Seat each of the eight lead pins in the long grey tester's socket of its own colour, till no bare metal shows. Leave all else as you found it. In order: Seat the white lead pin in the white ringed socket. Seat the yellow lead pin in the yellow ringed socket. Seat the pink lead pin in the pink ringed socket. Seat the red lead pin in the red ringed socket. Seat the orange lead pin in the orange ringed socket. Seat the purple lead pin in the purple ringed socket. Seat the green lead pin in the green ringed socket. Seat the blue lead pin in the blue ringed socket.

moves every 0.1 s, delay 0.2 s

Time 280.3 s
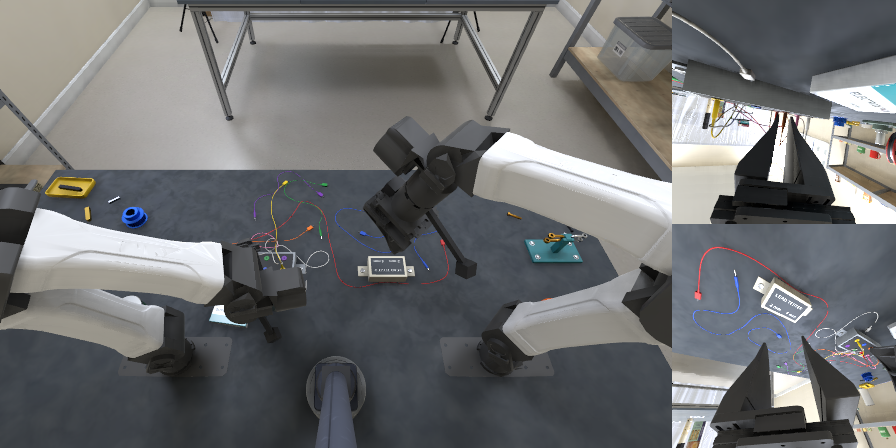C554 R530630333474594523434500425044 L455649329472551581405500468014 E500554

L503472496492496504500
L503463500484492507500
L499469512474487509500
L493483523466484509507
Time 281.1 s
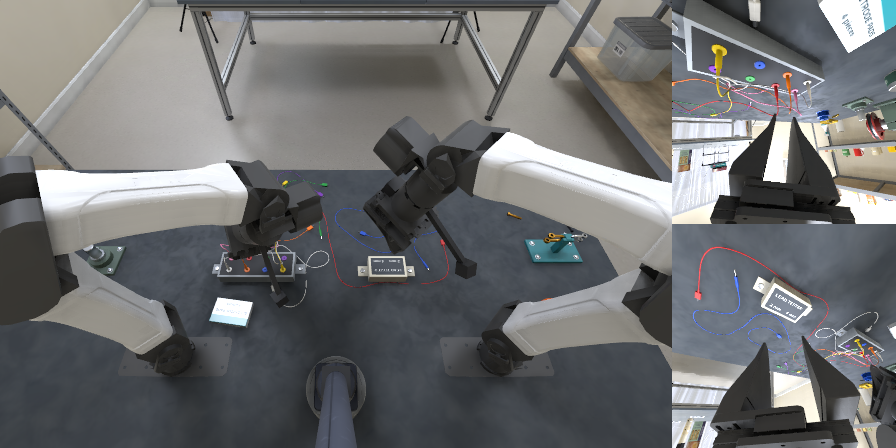C554 R530630333474594523434500425044 L452639338451578539415468457021 E500554

L494515537461485480500
L496516537464484474500
L497516539470484468500
L497517541476484464500
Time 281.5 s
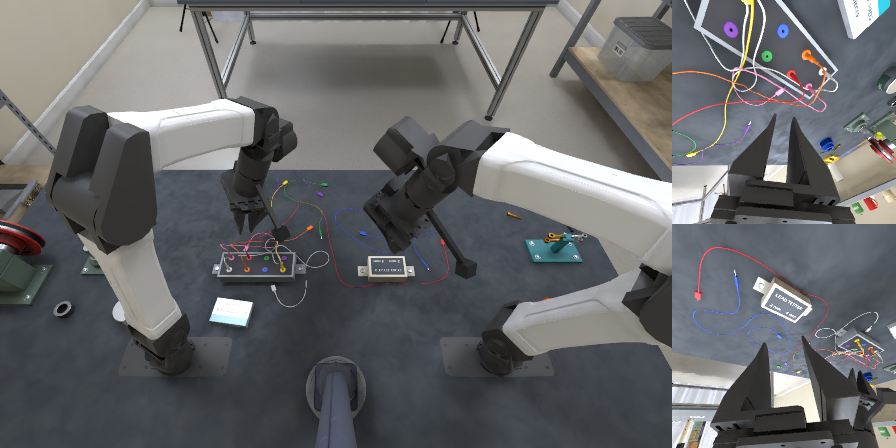C554 R530630333474594523434500425044 L450644351467594491416466459021 E500554

L497518541482484464500
L497518538487485466500
L497519529490487472500
L497518519492490479500
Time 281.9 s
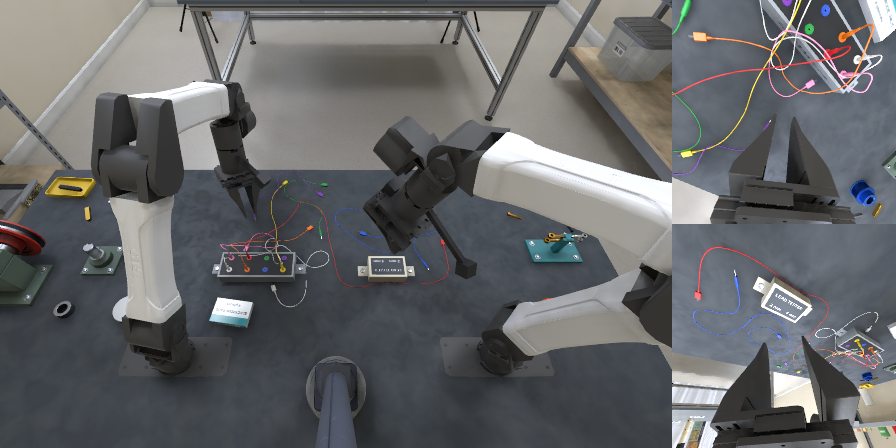C554 R530630333474594523434500425044 L450650365511594466415491448021 E500554

L498515510493493486500
L500511505494496491500
L501507503
hold
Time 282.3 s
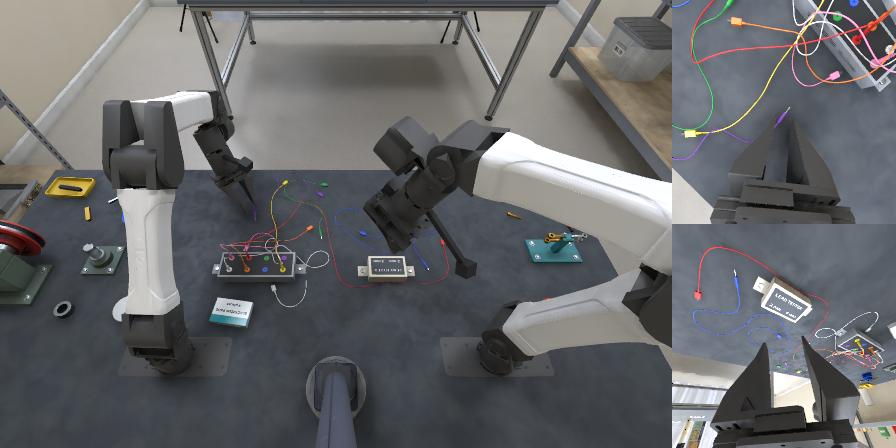C554 R530630333474594523434500425044 L449655369532587462419503441021 E500554

hold
hold
L501508498498500500500
L503514495496501501500
L503517495496501502500
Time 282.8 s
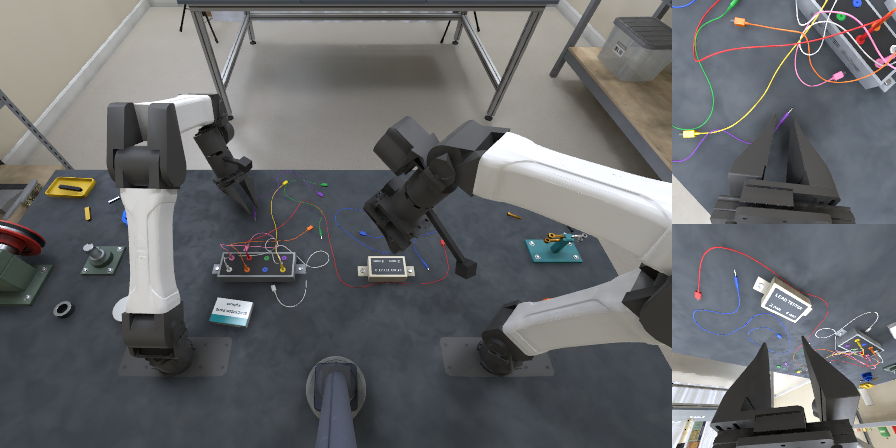C554 R530630333474594523434500425044 L450656370533586461420504441021 E500554

L502517495495501502500
L501517496497501503500
L500517498498502503479
L499519498
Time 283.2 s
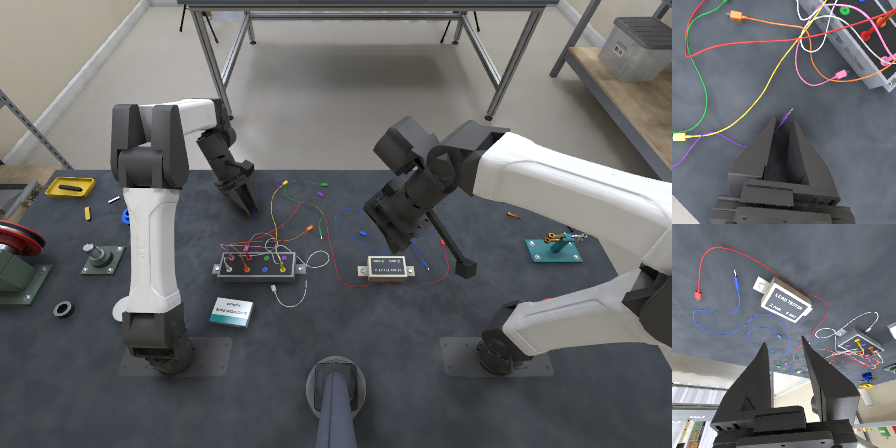C554 R530630333474594523434500425044 L450659369532585458419501441021 E500554

L499519499
hold
hold
hold
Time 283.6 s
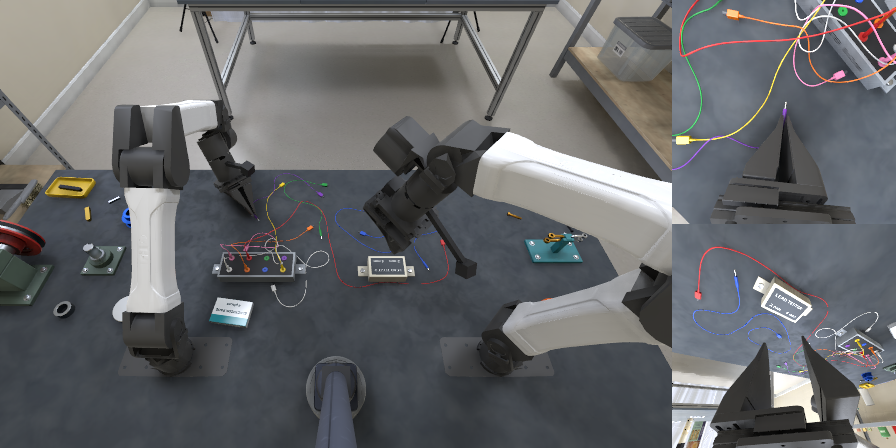C554 R530630333474594523434500425044 L450659368531585457419500441004 E500554

hold
L502501502504503499500
L504484502509505495500
L505471500514511490500
L507462497520518485500
L510463492522525480500
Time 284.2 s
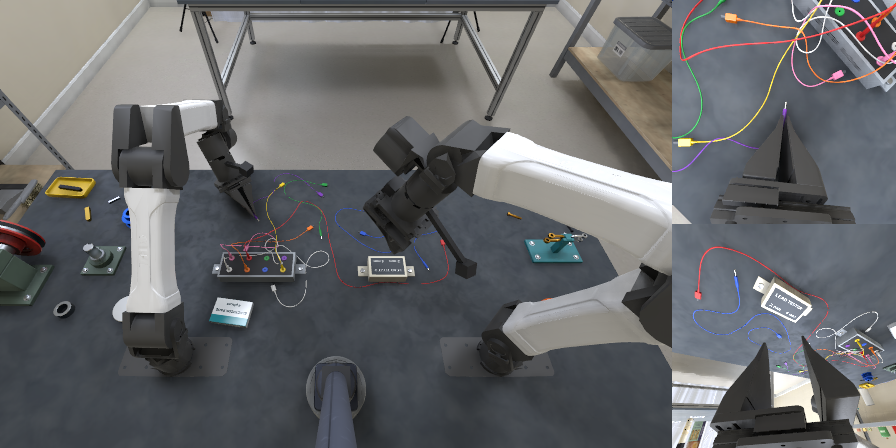C554 R530630333474594523434500425044 L450656368533585459417505445004 E500554

L513470484521530477500
L515479478519534475500
L516486476519535475500
L516490477520535475500
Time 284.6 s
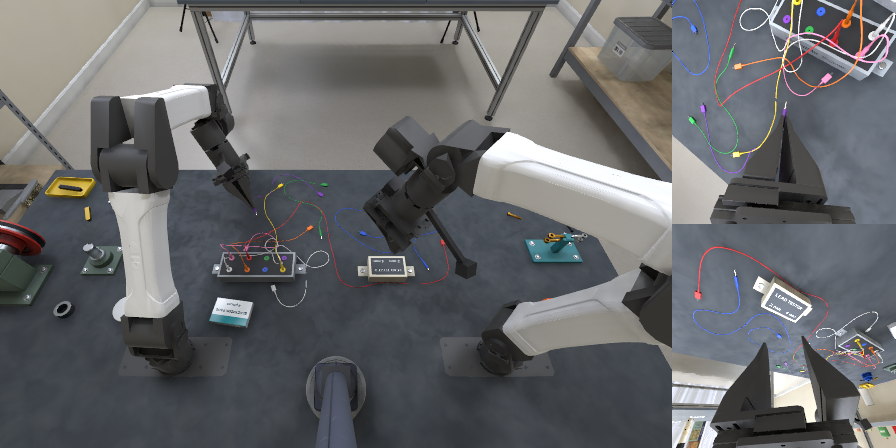C554 R530630333474594523434500425044 L454646363542585467409537479004 E500554

L515492479522534475500
L515493480524533475500
L514494481525531475500
L514494481526531475500
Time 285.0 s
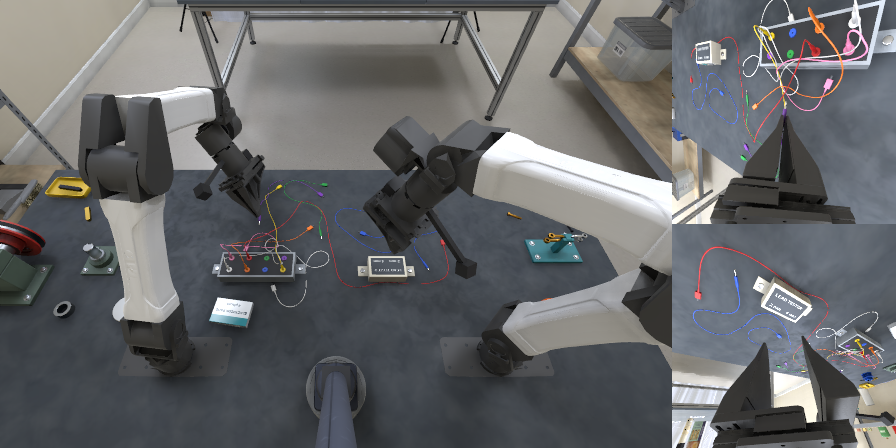C554 R530630333474594523434500425044 L458644356552579467424560525004 E500554

L514493481527530475500
L514493481528530476500
L514493481529529476500
L515494480530528476500
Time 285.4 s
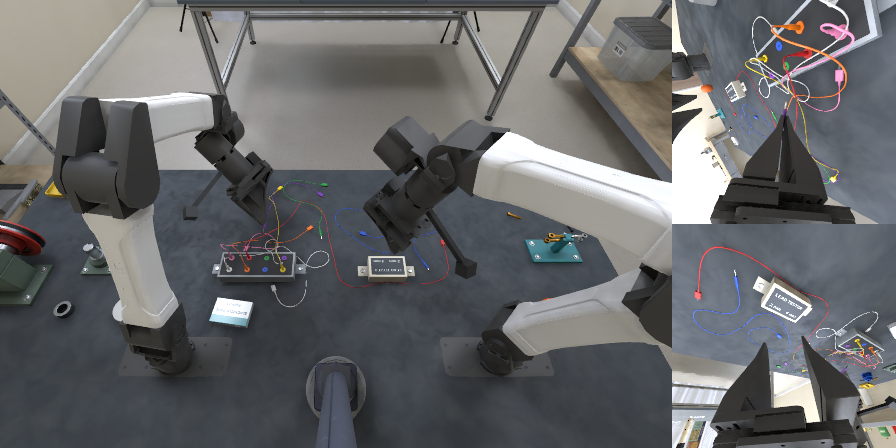C554 R530630333474594523434500425044 L462642350562572470458563566004 E500554

L515494480530528476500
L516494479531527476500
L516495479531526477500
L515499479530524478500
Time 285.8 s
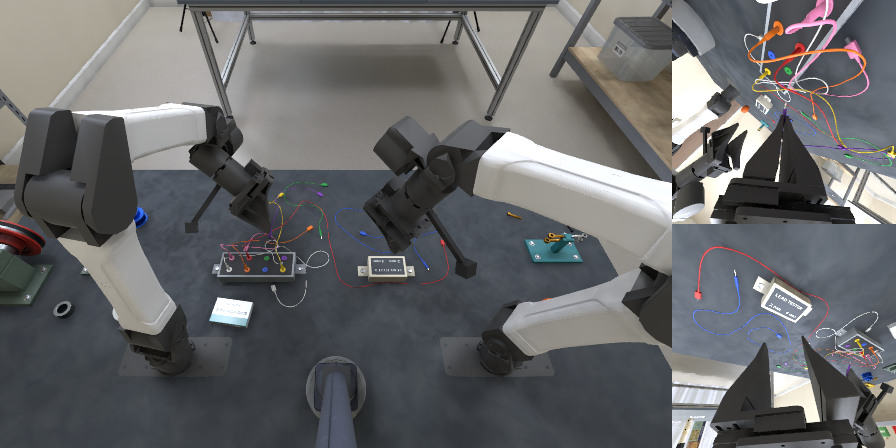C554 R530630333474594523434500425044 L467641344571564472499540591004 E500554

L513503481527522480500
L509508486523517484500
L506510491517512487500
L503511494511508491500
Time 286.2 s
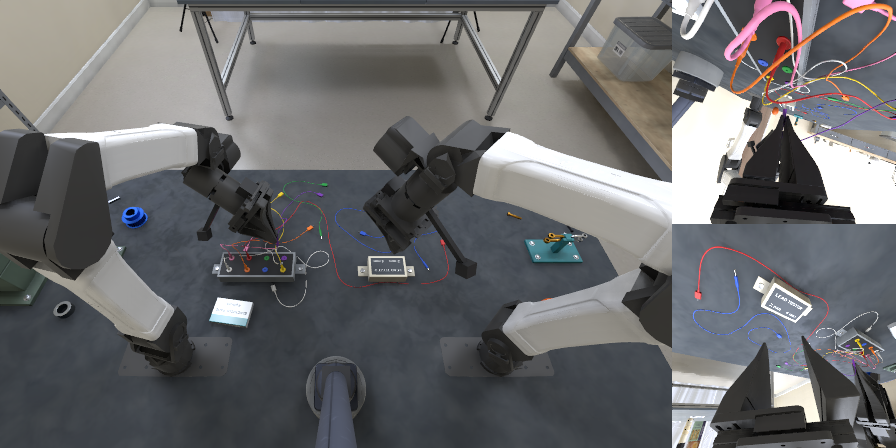C554 R530630333474594523434500425044 L471642338578557473529507595004 E500554

L502510496506505494500
hold
L501504499
hold
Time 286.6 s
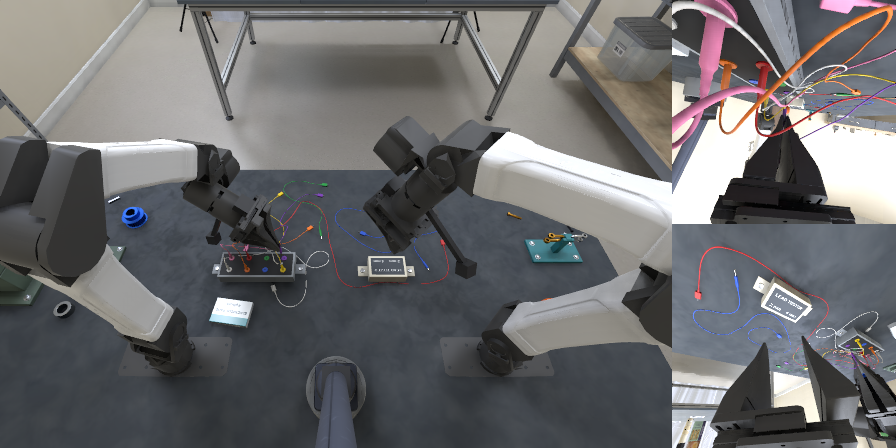C554 R530630333474594523434500425044 L471645337580554472536495593004 E500554

hold
L500504500500501500500
L500506500500502500500
L500508501500503501500
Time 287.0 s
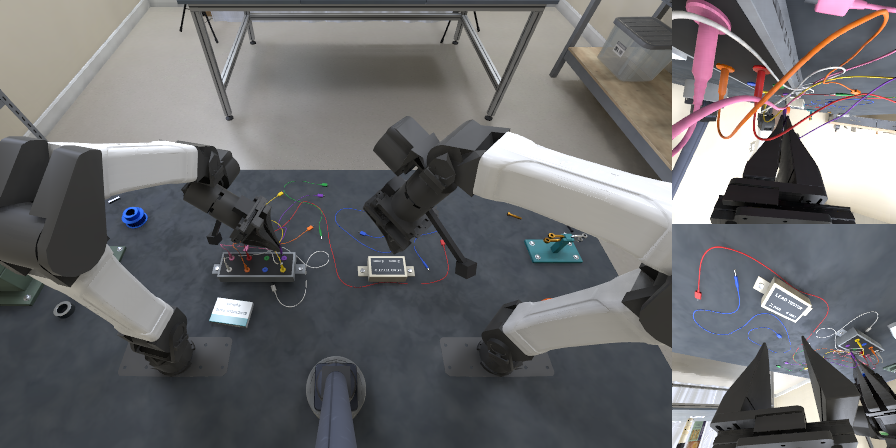C554 R530630333474594523434500425044 L471646337579554472537494593004 E500554

L499508501
L498507502501502501500
L498507501501502501500
L499507500500502501500
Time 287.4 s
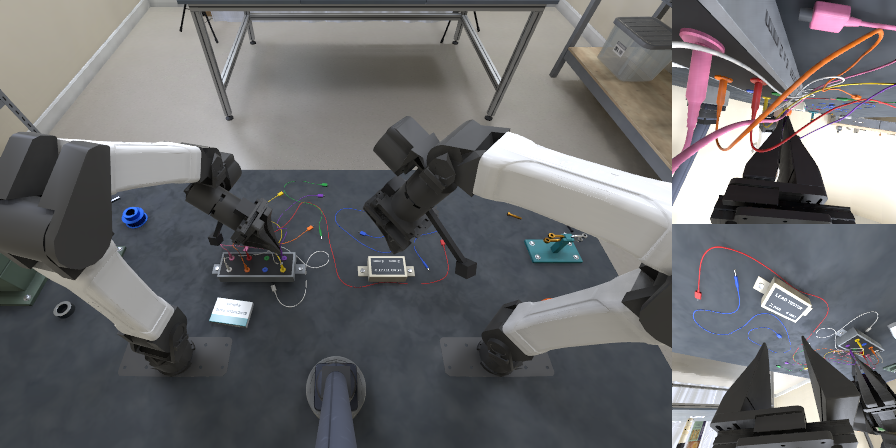C554 R530630333474594523434500425044 L471648337579554470539495592004 E500554

L500507498498501501500
L499507499497500500500
L499507499
L500507499498501501500
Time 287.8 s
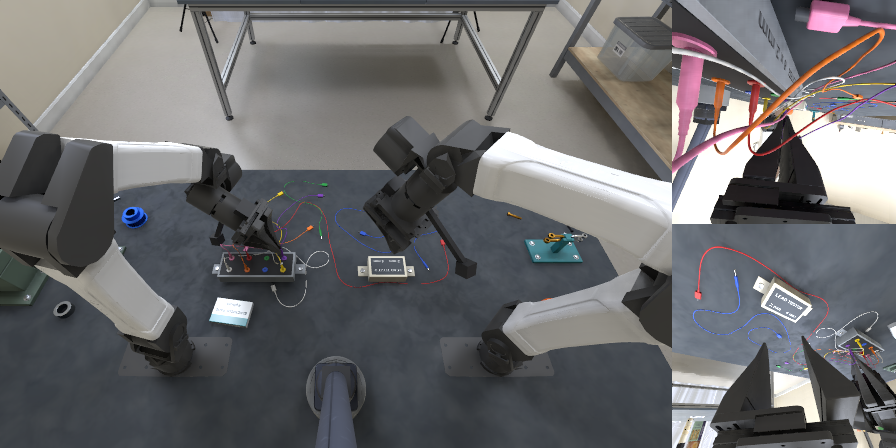C554 R530630333474594523434500425044 L472648337580552469539495592004 E500554

L498506499498500501500
hold
hold
L496510497500502504500
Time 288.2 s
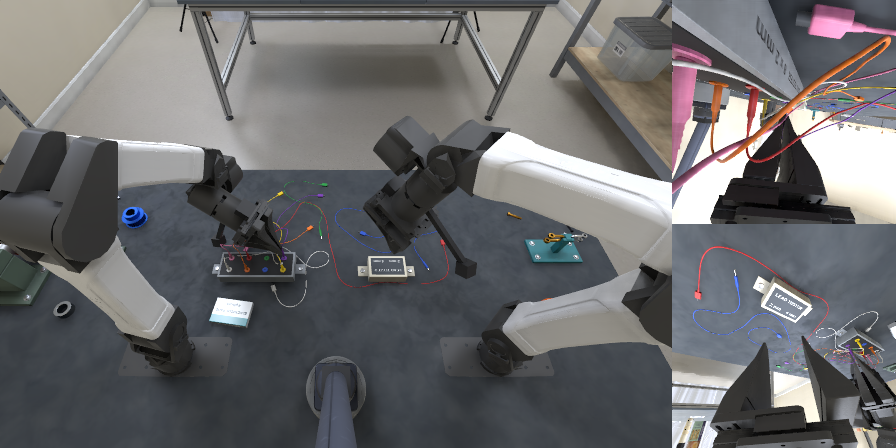C554 R530630333474594523434500425044 L472648336580551468539495592004 E500554

L493516496501503507500
L489520495501504509500
L487524494501504511500
L484528494500504512500
L481531494500504514500
L481530493
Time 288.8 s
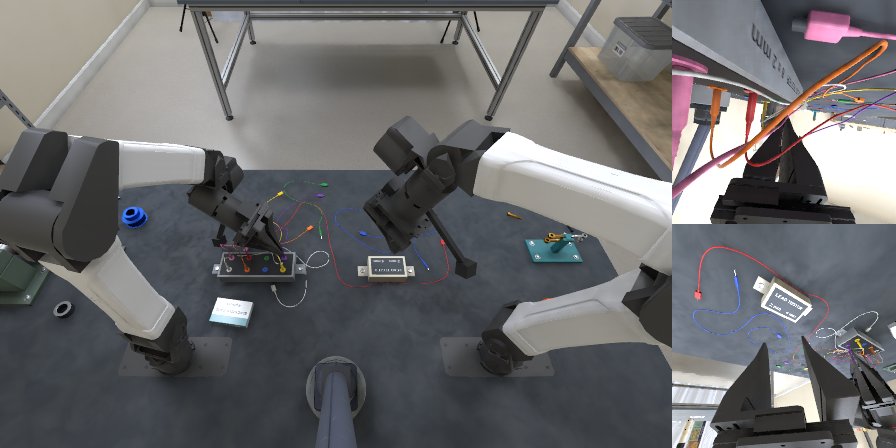C554 R530630333474594523434500425044 L472649336579553468541494591004 E500554

hold
hold
L490513497500502507510
L497502499500500501500
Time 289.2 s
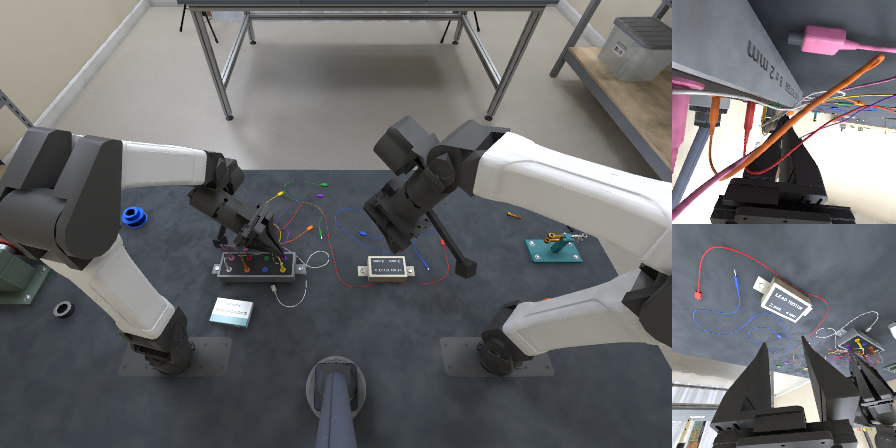C554 R530630333474594523434500425044 L472651336579553468541494591004 E500554

L501498499500500499500
L501499499500500499500
hold
hold
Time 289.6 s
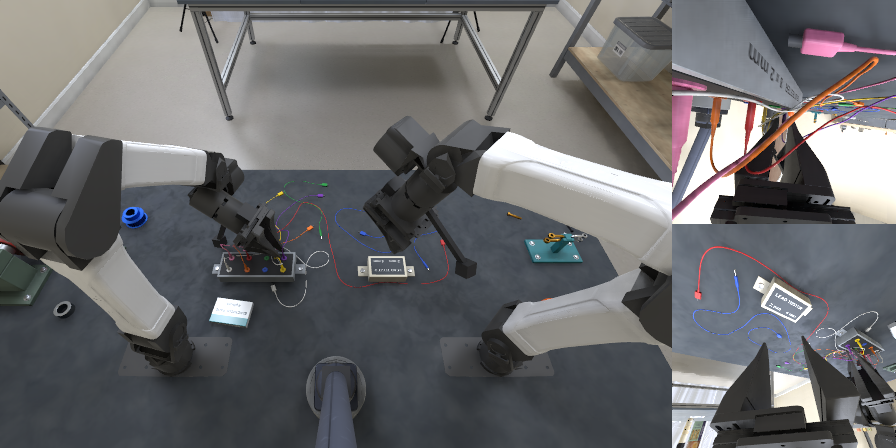C554 R530630333474594523434500425044 L472650336579553468541494591014 E500554

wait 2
L496491502
L493481505499499501500
L494469507493496506500
L497463508486493512500
L502468509478488518500
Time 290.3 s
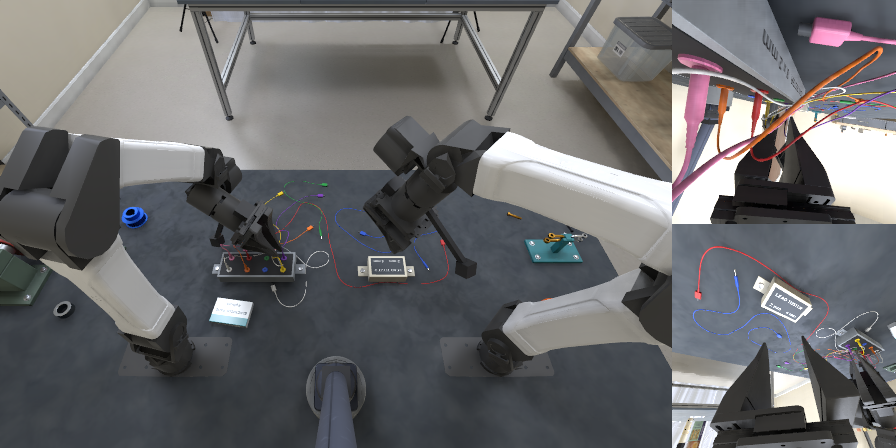C554 R530630333474594523434500425044 L470646337578553467540498592014 E500554

L507479510473484522504
L511494511471482524500
L513504513471480526500
L513508512471479527500
